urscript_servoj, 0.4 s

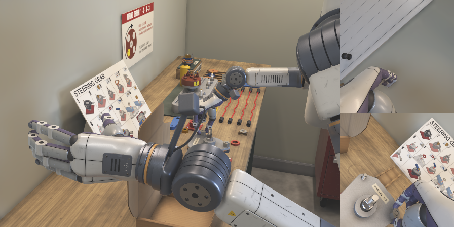R joints 15 46 -29 94 55 -50 -12, 530 -287 110, -1 0 -100, 85 53 -1, 5, tips 5 33 124, 17 61 125, 6 45 63, -10 42 56, -22 41 51. L joints -33 18 49 135 54 -24 75, 399 468 458, 91 -40 3, -40 -91 -9, 96, tips 15 12 123, 21 -106 124, 4 -106 125, -13 -107 122, -28 -104 102. Torso joints 928. Base. Camera -20 886 725, 46 -79 -39, -86 -51 2
servoj([0.2697, 0.8082, -0.5111, 1.6325, 0.9631, -0.8759, -0.2159]) # right
rq_move(242) # right
set_thumb([0.005, 0.033, 0.124]) # right
set_index([0.017, 0.061, 0.125]) # right
set_middle([0.006, 0.045, 0.063]) # right
set_ring([-0.010, 0.042, 0.056]) # right
set_little([-0.022, 0.041, 0.051]) # right
servoj([-0.5702, 0.3207, 0.8607, 2.3643, 0.9459, -0.4144, 1.3139]) # left
rq_move(0) # left
set_thumb([0.015, 0.012, 0.123]) # left
set_index([0.021, -0.106, 0.124]) # left
set_middle([0.004, -0.106, 0.125]) # left
set_ring([-0.013, -0.107, 0.122]) # left
set_little([-0.028, -0.104, 0.102]) # left
set_torso([0.928])
set_base([0.000, 0.000, 0.0000])

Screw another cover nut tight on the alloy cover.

servoj([0.5521, 0.8052, -0.7180, 1.3158, 1.5686, -1.1366, -1.2358]) # right
rq_move(210) # right
set_thumb([0.014, 0.026, 0.125]) # right
set_index([0.015, 0.070, 0.125]) # right
set_middle([0.006, 0.045, 0.069]) # right
set_ring([-0.010, 0.040, 0.063]) # right
set_little([-0.021, 0.040, 0.056]) # right
servoj([-0.5708, 0.3229, 0.8638, 2.3640, 0.9483, -0.4158, 1.3155]) # left
set_torso([0.927])
set_base([0.000, 0.000, 0.0002])
